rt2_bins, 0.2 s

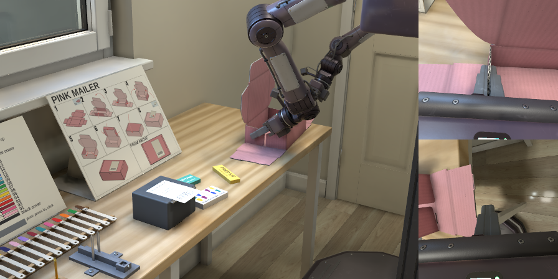R 424 -283 8, 26 54 -80, 9 -84 -53, 0. L 438 99 37, 81 5 -59, 7 -100 0, 2. Base. Camera -362 1713 713, 48 -80 -36, -85 -52 1

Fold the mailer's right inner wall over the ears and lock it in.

0 134 138 115 127 130 130 254 128 128 128 128 128 128 255 128 128 128
